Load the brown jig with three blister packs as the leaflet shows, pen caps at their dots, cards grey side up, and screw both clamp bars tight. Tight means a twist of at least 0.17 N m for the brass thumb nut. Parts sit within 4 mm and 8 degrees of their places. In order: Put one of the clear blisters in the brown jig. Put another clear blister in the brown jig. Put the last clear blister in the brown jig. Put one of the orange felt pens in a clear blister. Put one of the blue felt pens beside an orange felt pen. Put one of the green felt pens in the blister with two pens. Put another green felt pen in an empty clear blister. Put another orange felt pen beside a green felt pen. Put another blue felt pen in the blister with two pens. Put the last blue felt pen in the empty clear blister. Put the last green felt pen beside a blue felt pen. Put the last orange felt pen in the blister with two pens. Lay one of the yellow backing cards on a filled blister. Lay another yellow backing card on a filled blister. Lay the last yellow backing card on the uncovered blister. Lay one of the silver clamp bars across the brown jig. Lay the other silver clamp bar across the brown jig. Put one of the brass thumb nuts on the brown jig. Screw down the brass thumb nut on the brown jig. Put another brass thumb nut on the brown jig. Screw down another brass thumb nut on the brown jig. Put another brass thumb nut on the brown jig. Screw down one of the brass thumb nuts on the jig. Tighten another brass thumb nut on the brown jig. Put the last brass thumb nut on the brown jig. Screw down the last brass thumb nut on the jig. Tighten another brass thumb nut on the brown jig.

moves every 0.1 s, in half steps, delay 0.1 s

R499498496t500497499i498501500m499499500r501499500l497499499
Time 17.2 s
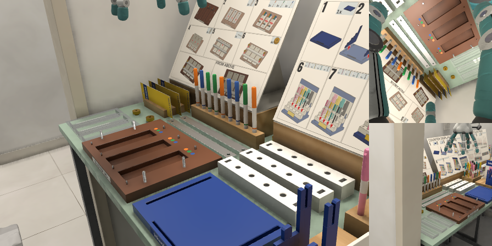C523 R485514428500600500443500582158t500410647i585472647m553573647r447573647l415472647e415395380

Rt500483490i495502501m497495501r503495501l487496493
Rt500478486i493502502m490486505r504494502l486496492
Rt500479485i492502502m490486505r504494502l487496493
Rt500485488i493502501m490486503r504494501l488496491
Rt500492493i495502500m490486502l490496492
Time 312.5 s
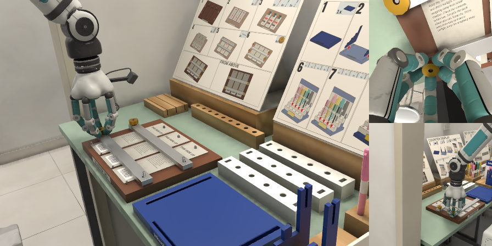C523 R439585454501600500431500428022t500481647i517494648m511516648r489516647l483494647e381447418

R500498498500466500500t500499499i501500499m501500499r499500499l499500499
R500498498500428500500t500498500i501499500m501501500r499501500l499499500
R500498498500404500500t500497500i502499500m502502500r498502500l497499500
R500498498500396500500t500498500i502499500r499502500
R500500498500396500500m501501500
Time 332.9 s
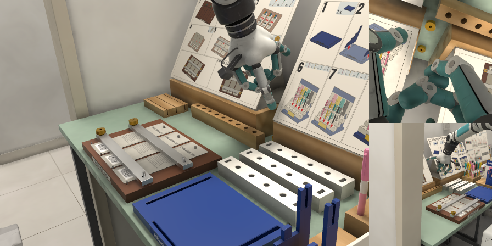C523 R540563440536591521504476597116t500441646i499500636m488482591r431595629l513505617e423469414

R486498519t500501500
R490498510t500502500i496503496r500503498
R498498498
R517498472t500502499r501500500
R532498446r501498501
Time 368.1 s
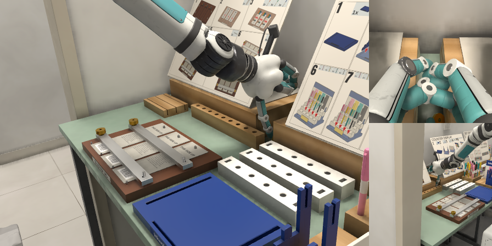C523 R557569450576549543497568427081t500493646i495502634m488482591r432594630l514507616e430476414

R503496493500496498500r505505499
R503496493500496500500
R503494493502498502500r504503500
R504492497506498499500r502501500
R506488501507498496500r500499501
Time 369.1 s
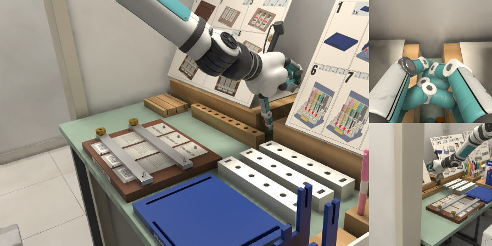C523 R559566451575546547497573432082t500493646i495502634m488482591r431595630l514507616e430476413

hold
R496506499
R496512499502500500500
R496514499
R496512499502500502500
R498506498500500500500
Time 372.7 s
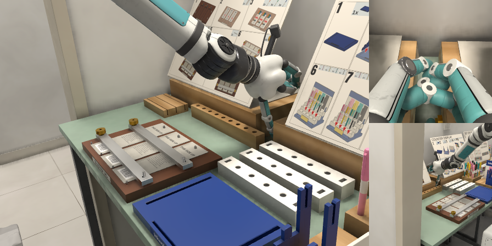C523 R558568450577546545500570428081t500493646i495502634m488482591r431594630l514507616e430476413

R503500504502500502500r500501500
R507500505r500502499
R507500505502500502500r500501499
R507500505
R509500506
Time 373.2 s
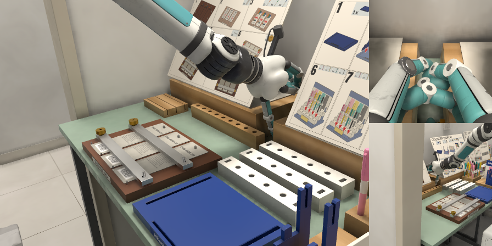C523 R560569451576546546499571430081t500493646i495502634m488482591r431595630l514507616e431478413

R512502508500500498500
R512504510498500498500
R514502507498500498500
R509502502493500495500
R502502498491500494500
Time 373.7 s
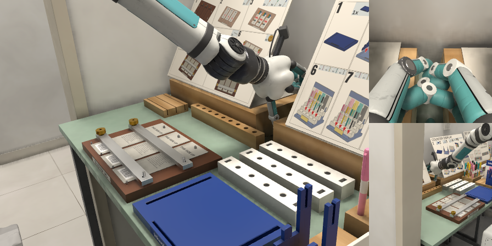C523 R564570453576546545499570429081t500493646i495502634m488482591r431595629l514507616e434481415

R501502494493500495500
R504500491495500497500
hold
hold
hold
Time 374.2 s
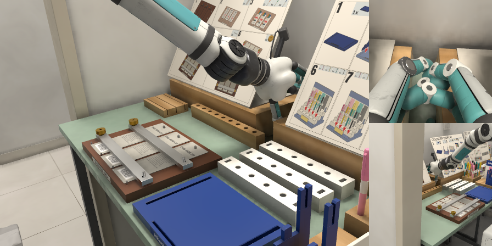C523 R565571452578546543502566425081t500493646i495502634m488482591r431595629l514507616e434482415

R495498497
R493498495
R493498493
R493498493
R493498493
R491498494
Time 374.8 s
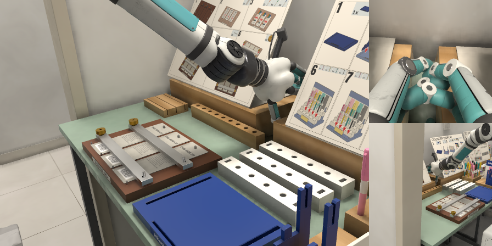C523 R564571451578546543502566425081t500493646i495502634m488482591r431595630l514507616e434481414

R488498492
R488498492
R489496494
R489498494r499500500
R490498492
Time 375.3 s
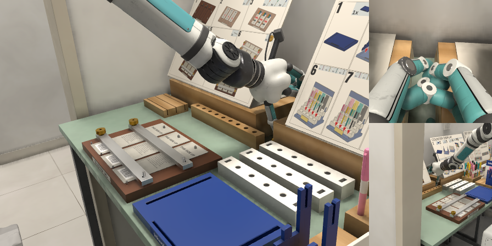C523 R561571450578546543502566425081t500493646i495502634m488482591r431595630l514507616e432479414

R490498492
R491498494500500502500r501500500
R493500495501500504500r502499501
R497502496500500508500r501500500
R499502496496500511500
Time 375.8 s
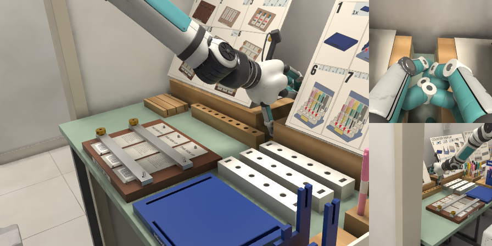C523 R559571448577547543500567426081t500493646i495502634m488482591r432594631l514507616e431478413

R499504496495500513500
R500504498495500513500r499502499
R500506498495502513500r499502499
R500506498494502511500r499501499
R499504496496500509500
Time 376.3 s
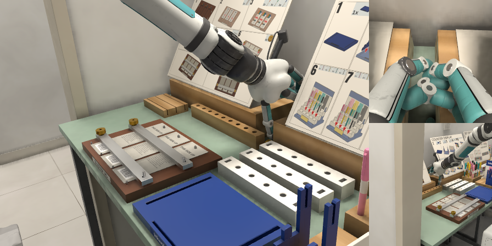C523 R559573447571557540492563423082t500493646i495502634m488482591r431595630l514507616e432478413

R497504496498500509500
hold
R498498498498500502500
hold
hold
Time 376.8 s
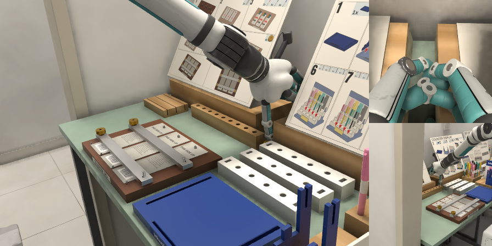C523 R559574447568563539488561421082t500493646i495502634m488482591r431595630l514507616e432479413

hold
hold
hold
R496500499
R495500497498500502500
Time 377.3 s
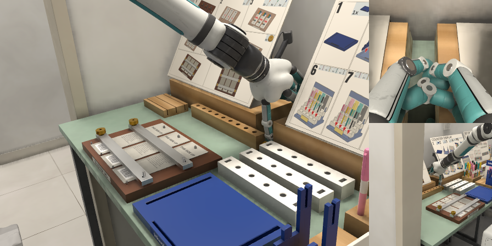C523 R559574447568563538488561421082t500493646i495502634m488482591r431595629l514507616e432479413

R495500495
R495498495498500502500
R493500495496500501500
R495500497496500499500
R493500497496500499500
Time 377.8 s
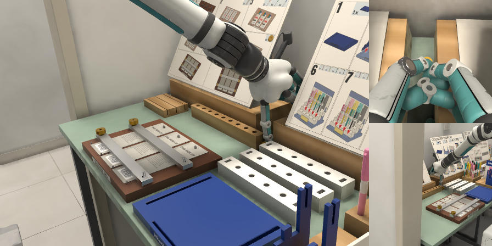C523 R558575446567565537487559420082t500493646i495502634m488482591r431595629l514507616e432478413

R493500497494500499500
R493498497494500499500
R495500497494500499500
R495500497494500499500
R495500497
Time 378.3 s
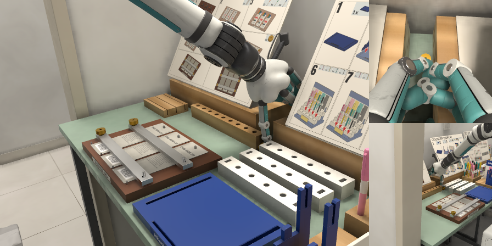C523 R557575445567566534488555417082t500493646i495502634m488482591r431595629l514507616e431477414

R493498495498502498500
R491498494
R489498494500500498500
R489498494
R488496492502500498500
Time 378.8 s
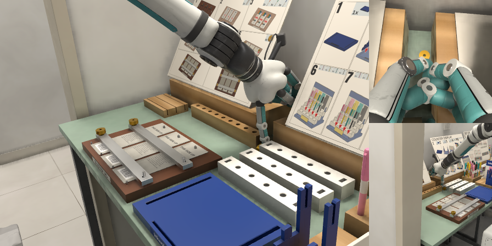C523 R556575444568566532488553416082t500493646i495502634m488482591r431595629l514507616e430476414

R488494492501500496500
R486494493501500496500
R484496493501498496500
R486496493
R486496491502500498500
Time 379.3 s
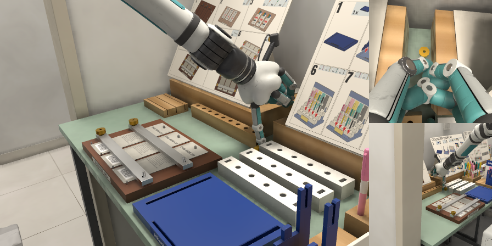C523 R553575442570564533490554416082t500493646i495502634m488482591r431595629l514507616e428473413

R486496493501500496500
R486496493501500496500
R495494497504500499500
R502490502503500504500
R505480503
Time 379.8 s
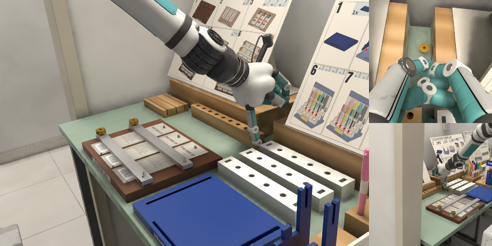C523 R550574441571561534491556417082t500493646i495502634m488482591r431595629l514507616e426472412

R500472500500500502500
R498466498
R497468496
R493478485499500496500
R488488470498500492500
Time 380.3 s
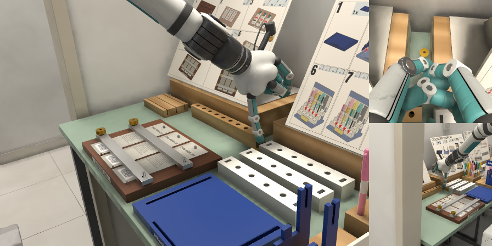C523 R551567441570563534490556418082t500493646i495502634m488482591r431595629l514507616e424469412

R488496462
R492498463
R496500478
R496498493
hold
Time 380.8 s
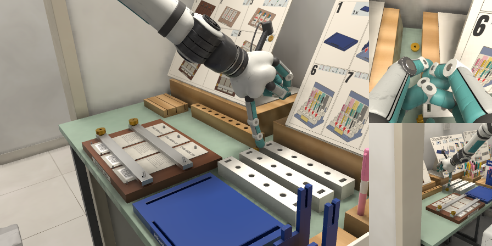C523 R549566433572560534492556417082t500493646i495502634m488482591r431595629l514507616e422467408

hold
R498508498
R498518498
R498520498
R496516501
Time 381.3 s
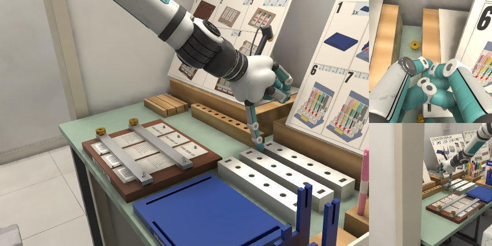C523 R549569433572560534492556417082t500493646i495502634m488482591r431595629l514507616e423468408

R495510503
R491502508
R492498510
R492498510
R491500508
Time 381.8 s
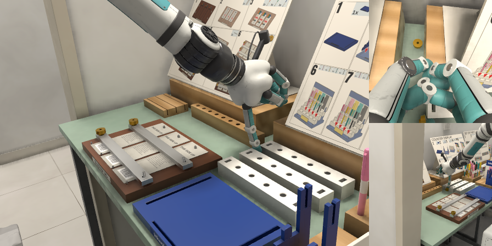C523 R547571435572560534492556417082t500493646i495502634m488482591r431595629l514507616e423468409

R491498508
R493498507
R493498507
R493498506
R493498504
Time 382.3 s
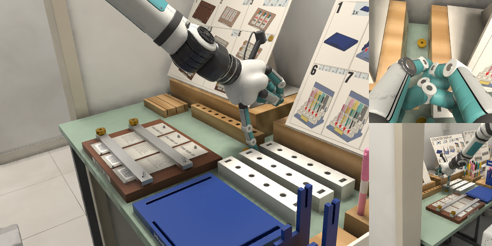C523 R546571437572560534492556417082t500493646i495502634m488482591r431595629l514507616e422468410

R495498503502500502500
R495496503504498501500
R496496501505500503500
R495496497505500503500
R498488498
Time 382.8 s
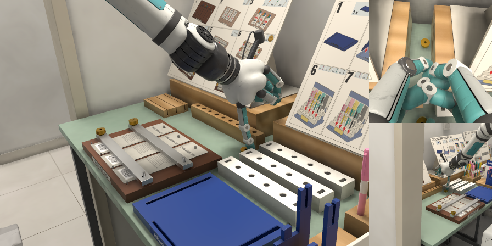C523 R545571438571561536491558419082t500493646i495502634m488482591r431595629l514507616e422467410

R500480498498500498500
R504478497495500497500
R507486494495500497500
R510490490
R510490490
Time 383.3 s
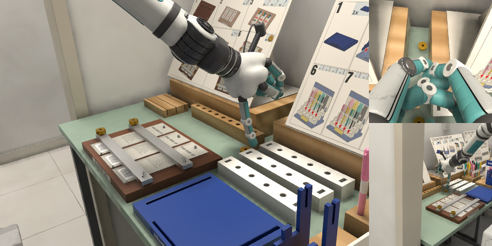C523 R546567437572561534492556417082t500493646i495502634m488482591r431595629l514507616e421466410

R507492493
hold
hold
hold
R495504503
R491510506
